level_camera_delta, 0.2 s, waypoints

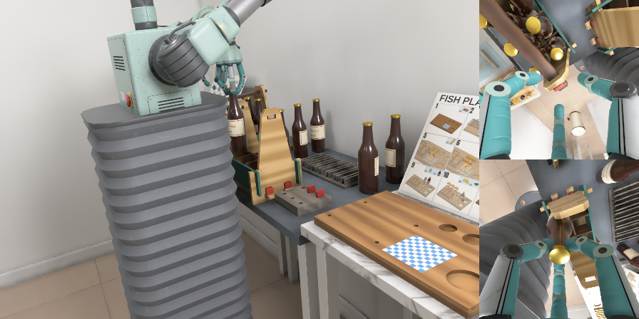R -47 200 1345, 0 100 0, 91 0 -41, 21, tips 0 -18 146, 16 10 146, -16 9 146. L -107 190 1568, 1 100 -2, 45 -3 -89, 63, tips 0 39 147, 34 -20 147, -34 -20 147. Base. Camera 538, -4 31 95, 99 11 0

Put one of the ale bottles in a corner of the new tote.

R500503500500500500498t500528482i466481473m535479472 L500500500499500499499t500501500i500499500m499500500 B500500500
